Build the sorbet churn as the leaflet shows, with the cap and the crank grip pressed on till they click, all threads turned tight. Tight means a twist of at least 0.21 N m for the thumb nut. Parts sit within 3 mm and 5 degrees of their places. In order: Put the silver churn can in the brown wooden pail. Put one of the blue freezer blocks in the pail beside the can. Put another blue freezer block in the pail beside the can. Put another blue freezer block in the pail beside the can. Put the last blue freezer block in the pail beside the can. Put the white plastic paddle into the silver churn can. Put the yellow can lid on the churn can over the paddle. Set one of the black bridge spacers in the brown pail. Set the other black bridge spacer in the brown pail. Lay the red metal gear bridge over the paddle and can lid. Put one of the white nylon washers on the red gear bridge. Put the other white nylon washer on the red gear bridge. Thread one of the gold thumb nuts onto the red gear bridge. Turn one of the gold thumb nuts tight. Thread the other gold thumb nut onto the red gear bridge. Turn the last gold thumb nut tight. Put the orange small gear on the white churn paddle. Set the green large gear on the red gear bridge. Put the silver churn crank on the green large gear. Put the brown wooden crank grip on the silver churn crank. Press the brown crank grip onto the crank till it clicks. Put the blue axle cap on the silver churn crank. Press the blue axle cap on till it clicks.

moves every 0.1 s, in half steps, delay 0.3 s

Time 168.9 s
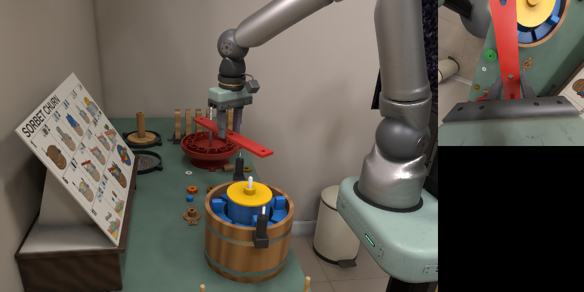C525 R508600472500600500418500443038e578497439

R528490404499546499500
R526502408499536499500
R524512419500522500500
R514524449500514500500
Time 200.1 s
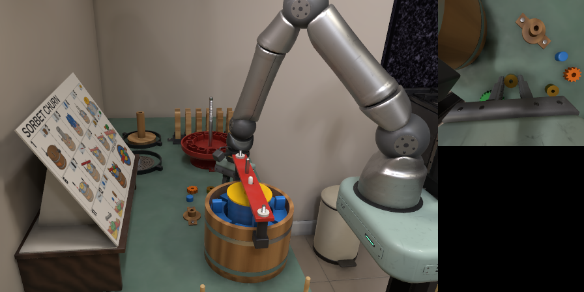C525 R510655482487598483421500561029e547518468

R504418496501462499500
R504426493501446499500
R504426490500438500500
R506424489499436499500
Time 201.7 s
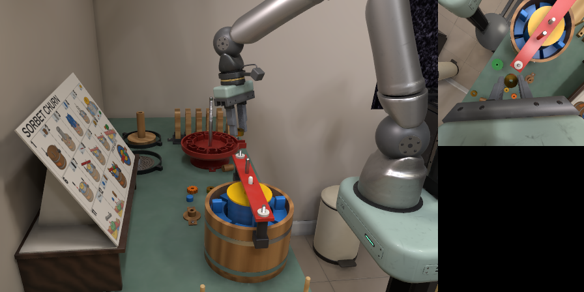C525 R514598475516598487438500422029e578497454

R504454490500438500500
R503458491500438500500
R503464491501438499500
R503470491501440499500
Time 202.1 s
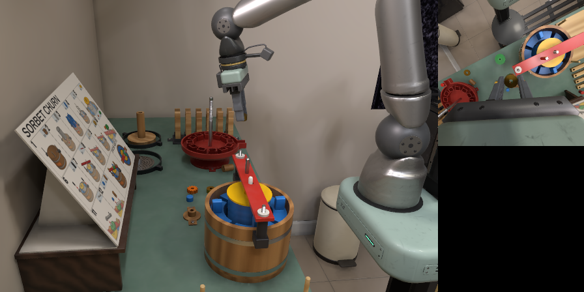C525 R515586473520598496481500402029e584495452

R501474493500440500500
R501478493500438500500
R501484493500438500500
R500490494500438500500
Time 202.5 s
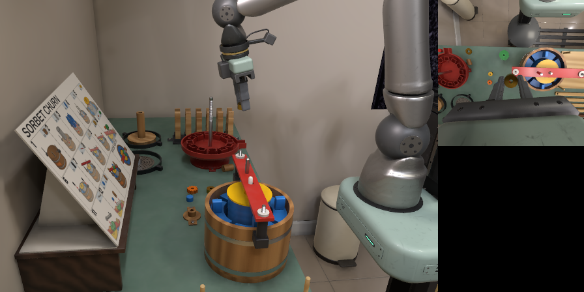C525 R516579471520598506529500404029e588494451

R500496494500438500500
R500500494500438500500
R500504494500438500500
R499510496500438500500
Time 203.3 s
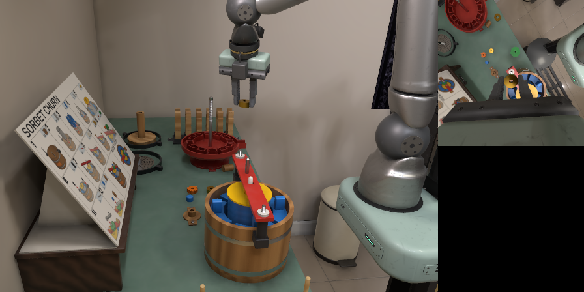C525 R516577468507598520595500469029e598493449

R497534497500438500500
R497538497499438501500
R497542497499442501500
R497542497501448501500
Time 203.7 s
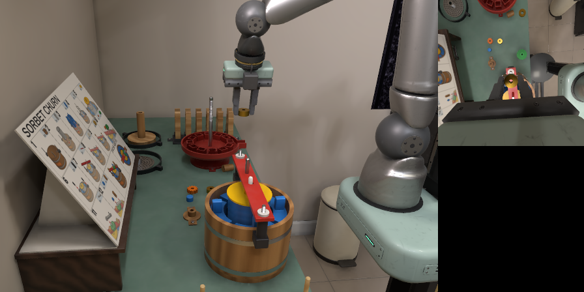C525 R515583468497598521599500517029e601492449

R499538499500462500500
R500530500500480500500
R500516500500492500500
hold
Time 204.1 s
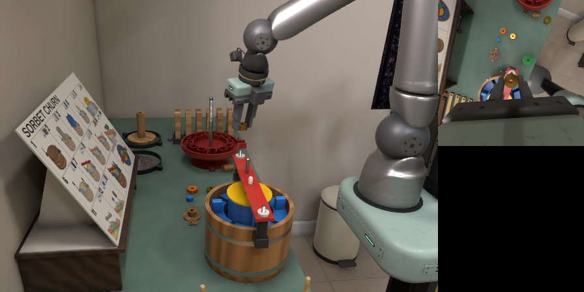C525 R515593467488598518583500556029e601492449

hold
hold
R500518500
R500538500
R499546501
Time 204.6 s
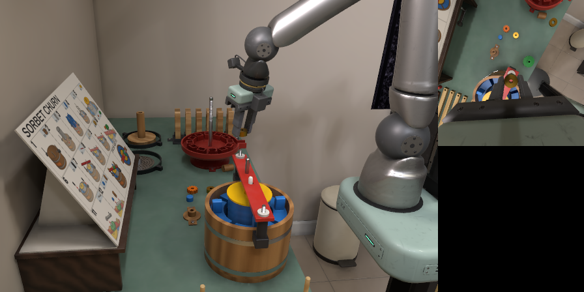C525 R515596467487598517579500561029e600492449

R500544500
R500532500
R500520500
R500516500
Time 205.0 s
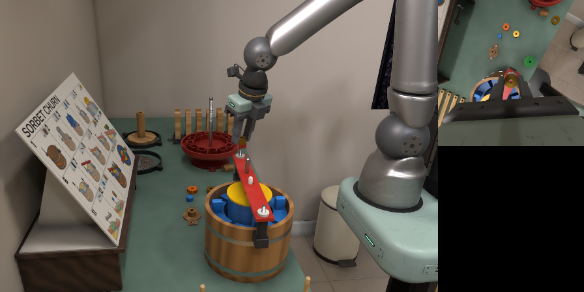C525 R515602467487598517579500561029e596493449

R500516500
R500510500
hold
hold
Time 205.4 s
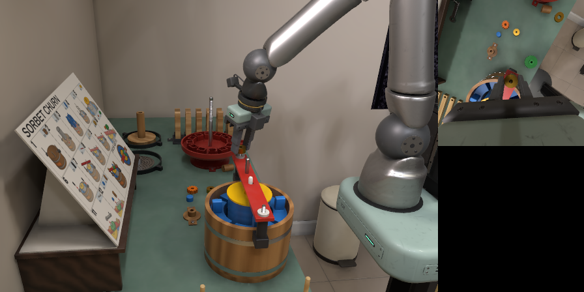C525 R515608467487598517579500561029e592493449

R500504500491490492510
R501504499482482485509
R500502500479480482500
R501500499480488483461
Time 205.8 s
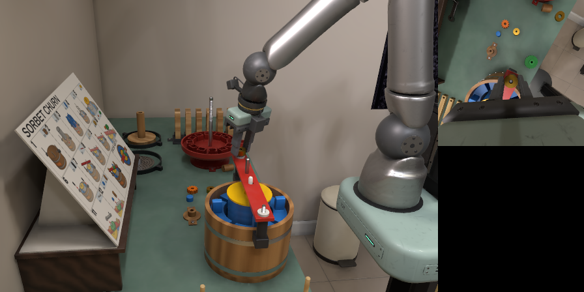C525 R515609467488598516579500562031e591494449

R500500497487536490500
R500500497496590499500
R500500497500612500500
R499502499500616500500
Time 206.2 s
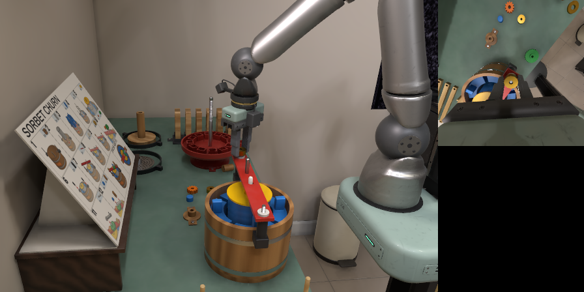C525 R515610467500600500574500567029e585495452

R499502499500618500500
R499502499500618500500
R499502499500616500500
R499502499500616500500
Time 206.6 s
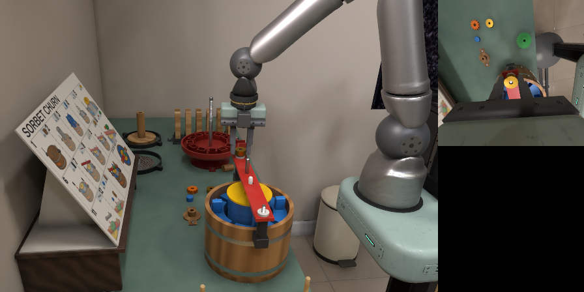C525 R515610467500600500599500489029e584495451

R499502499500618500500
R499502499500618500500
R497502500500618500500
R497502500500618500500
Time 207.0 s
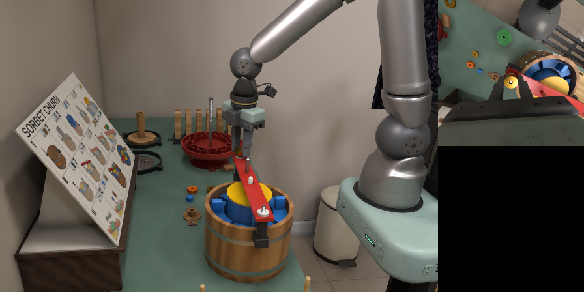C525 R515610467500600500554500416029e584495450

R497502500500616500500
R497502500500616500500
R497502500500618500500
R497502500500618500500
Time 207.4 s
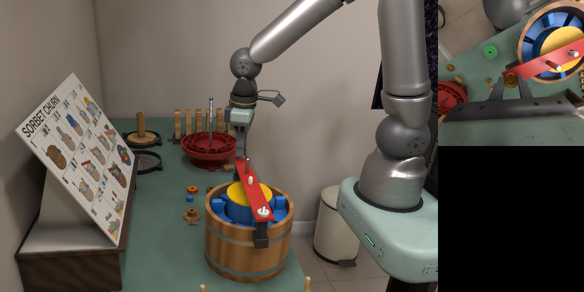C525 R515610467500600500467500406029e584495448

R499502501500618500500
R499502501500618500500
R499502501500616500500
R499502501500616500500
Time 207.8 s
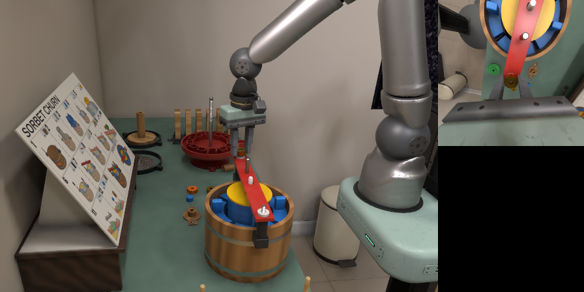C525 R515610466500600500406500467029e583495447

R499502501500618500500
R499502501500618500500
R500502500500618500500
R500502500500608500500
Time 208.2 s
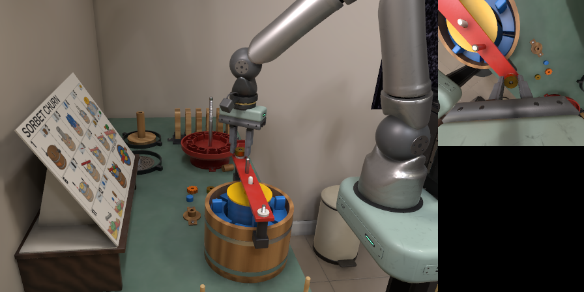C525 R515610466500600500415500553029e583496445

R500502500500566500500
R500502500500524500500
hold
hold
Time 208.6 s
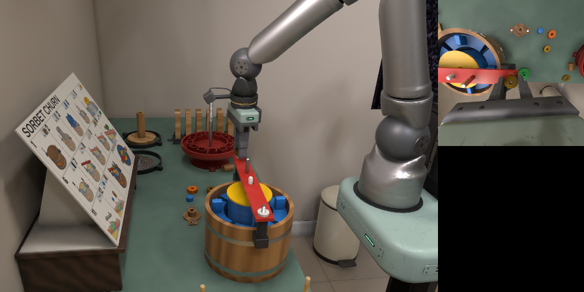C525 R515610467500600500481500598029e582496443

R500502500500450500510
R500502500500402500509
R500502500500386500500
R500500500500386500500
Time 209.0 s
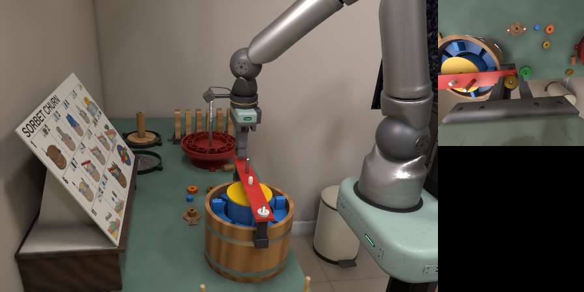C525 R515610467500600500481500598029e582496442

R500498500500386500500
R500498500500386500500
R500500500500388500500
R500500500500388500500
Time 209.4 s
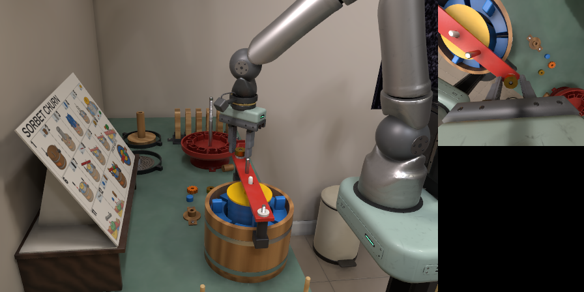C525 R515610467500600500413500550038e583496445

R500500500500386500500
R501500501500386500500
R500500500500388500500
R500500500500388500500
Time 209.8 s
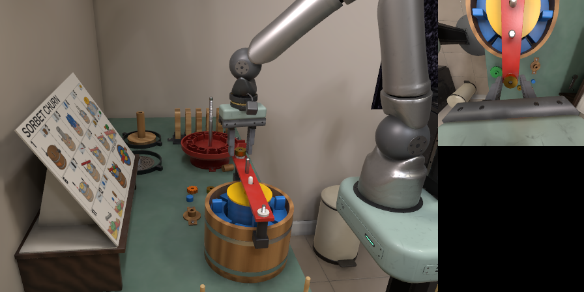C525 R515610466500600500406500466038e583495447

R500500500500388500500
R500500500500388500500
R500500500500386500500
R500498500500386500500
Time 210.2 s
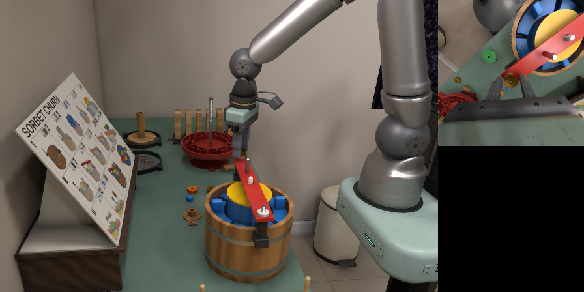C525 R515610467500600500465500406038e584495449

R500498500500388500500
R500500500500388500500
R500500500500386500500
R500500500500386500500
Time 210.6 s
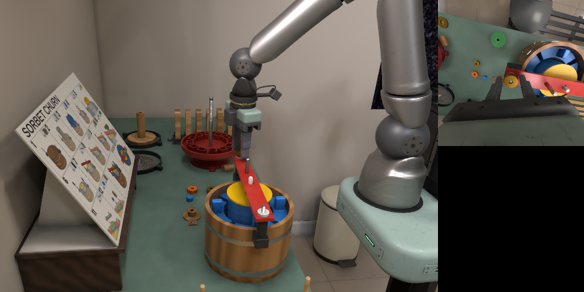C525 R515610467500600500549500413038e584495450

R500500500500388500500
R500500500500388500500
R500500500500388500500
R500500500499402501462
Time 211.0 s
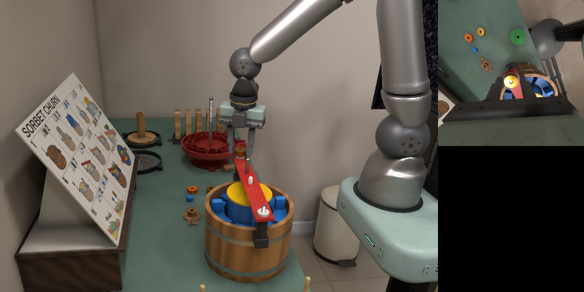C525 R515610467500600500598500482038e584495451

R500500500499484501500
R500500500500572500500
R500500500500610500500
R500500500500618500500
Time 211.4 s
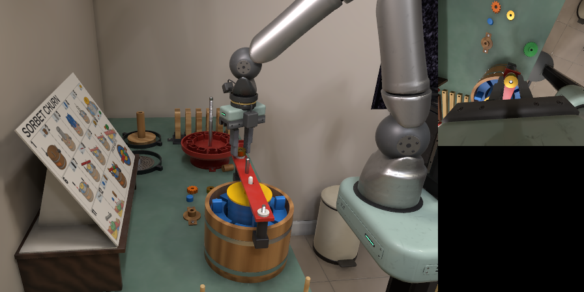C525 R515610467500600500586500551029e585495453

R500500500500618500500
R500500500500616500500
R500500500500616500500
R500500500500618500500
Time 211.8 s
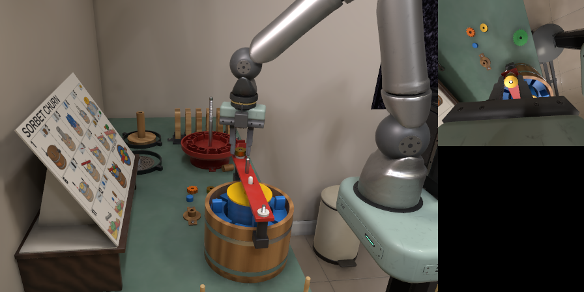C525 R515610467500600500596500472029e585495452

R500500500500618500500
R500500500500616500500e496500487
R500500500500616500500
R500500500500618500500
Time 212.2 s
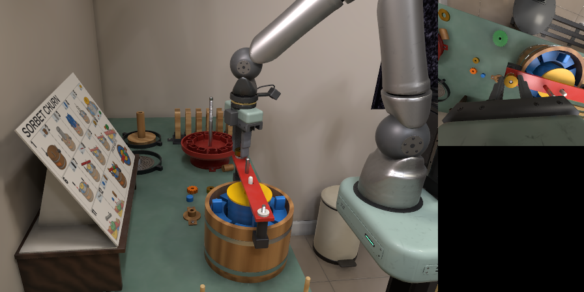C525 R515610467500600500538500407029e584495450

R500500500499618499500
R500500500500616500500
R500500500500616500500
R500500500499618501500
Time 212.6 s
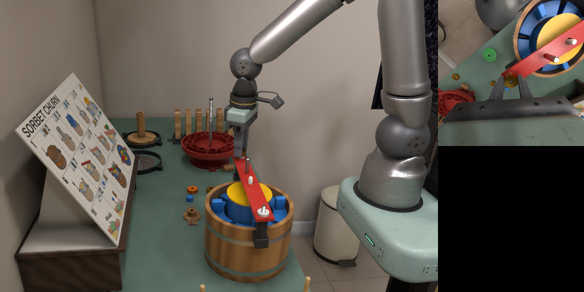C525 R515610467500600500451500413029e584495448

R500500500500618500500
R500500500500616500500
R500500500500616500500
R500500500500616500500
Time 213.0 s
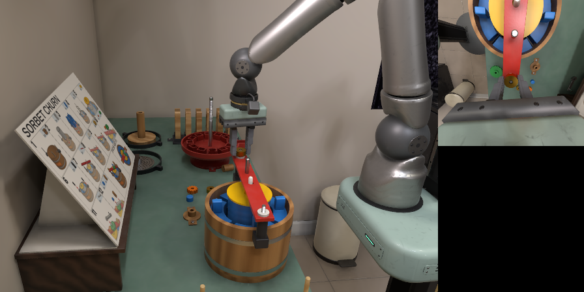C525 R515610467500600500401500484029e583495447

R500500500500618500500
R500500500500618500500
R500500500500616500500
R500500500500608500500
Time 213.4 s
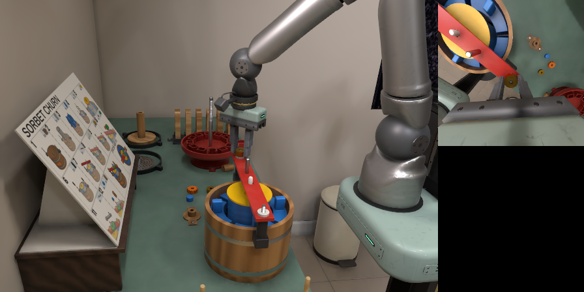C525 R515610467500600500426500567029e583495445

R500500500500568500500
hold
hold
R500500500500500500500
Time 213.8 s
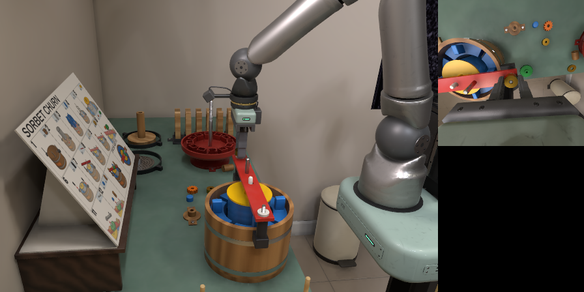C525 R515610467500600500499500600029e582496442

hold
R500500500500492500510
R500500500500450500509
R500500500500406500500
R500500500500388500500
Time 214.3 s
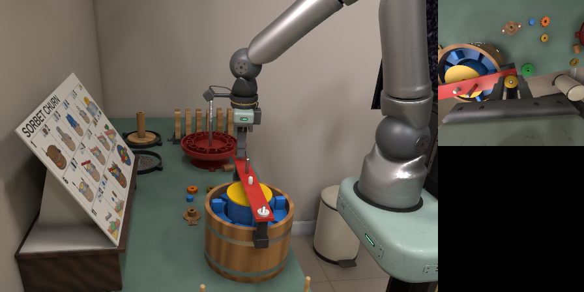C525 R515610467500600500502500600029e582496442

R500500500500384500500
R500500500500384500500
R500500500500384500500
R500500500500384500500
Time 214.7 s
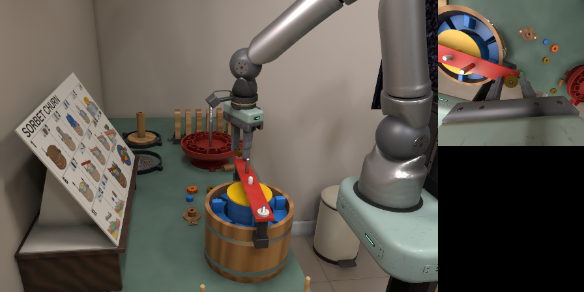C525 R515610467500600500437500578038e582496444

R500500500500384500500
R500500500500382500500
R500500500500382500500
R500500500500384500500
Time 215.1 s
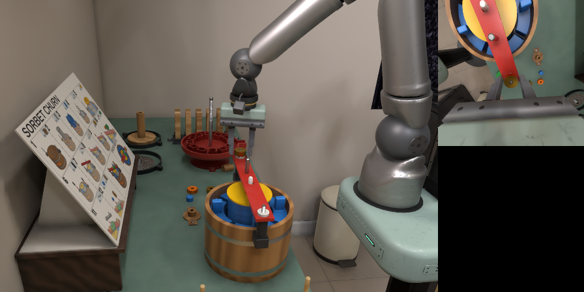C525 R515610467500600500400500500038e583495446

R500500500500384500500
R500500500500384500500
R500500500500384500500
R500500500500384500500
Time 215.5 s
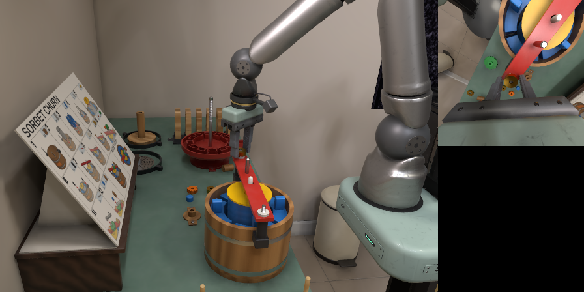C525 R515610467500600500438500422038e584495448

R500500500500384500500
R500500500500384500500
R499500501500384500500
R499500501500384500500
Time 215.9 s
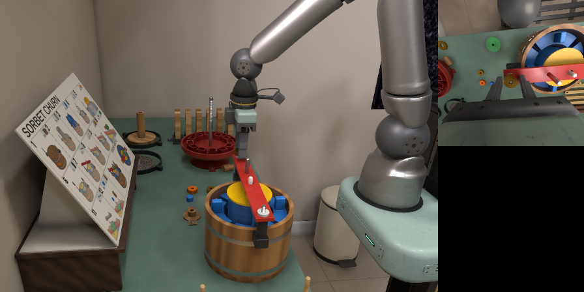C525 R515610467500600500522500403038e584495450

R500500500501384501500
R501500499501384501500
R500500500500384500500
R500500500500382500500
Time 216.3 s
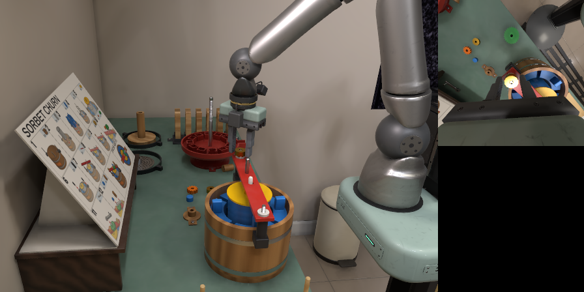C525 R515610467500600500590500456038e584495451

R500500500500400500462
R500498500500484500500
R500500500500572500500
R500500500500610500500
